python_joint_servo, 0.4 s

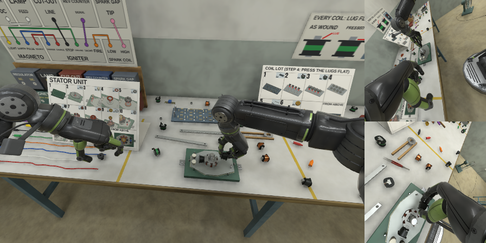R joints 87 24 -97 86 78 -99 151, 506 -118 884, -1 30 -95, 3 -95 -30, 20, tips 15 28 124, 23 63 125, 7 63 125, -10 43 56, -22 42 51. L joints 31 66 -11 123 100 -87 -25, 360 256 1005, -1 0 -100, -36 93 0, 37, tips 15 -11 114, 15 -83 115, 6 -43 74, -10 -40 66, -21 -39 60. Torso joints 406. Base. Head 6 41. Camera 107 10 1383, 75 7 -66, 10 -100 0
right.servo_j([1.516, 0.411, -1.689, 1.503, 1.364, -1.726, 2.638])
right.gripper.move(0.020)
right.move_thumb(0.015, 0.028, 0.124)
right.move_index(0.023, 0.063, 0.125)
right.move_middle(0.007, 0.063, 0.125)
right.move_ring(-0.010, 0.043, 0.056)
right.move_little(-0.022, 0.042, 0.051)
left.servo_j([0.544, 1.144, -0.191, 2.142, 1.750, -1.512, -0.434])
left.gripper.move(0.037)
left.move_thumb(0.015, -0.011, 0.114)
left.move_index(0.015, -0.083, 0.115)
left.move_middle(0.006, -0.043, 0.074)
left.move_ring(-0.010, -0.040, 0.066)
left.move_little(-0.021, -0.039, 0.060)
torso.move(0.406)
base.move(0.000, 0.000, 0.000)
head.move(0.099, 0.719)

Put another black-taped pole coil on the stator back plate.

right.servo_j([1.519, 0.355, -1.721, 1.495, 1.320, -1.758, 2.685])
right.gripper.move(0.005)
right.move_thumb(0.016, 0.038, 0.121)
right.move_index(0.023, 0.058, 0.123)
right.move_middle(0.006, 0.059, 0.123)
right.move_little(-0.021, 0.041, 0.051)
left.gripper.move(0.038)
left.move_middle(0.006, -0.044, 0.074)
head.move(0.101, 0.718)
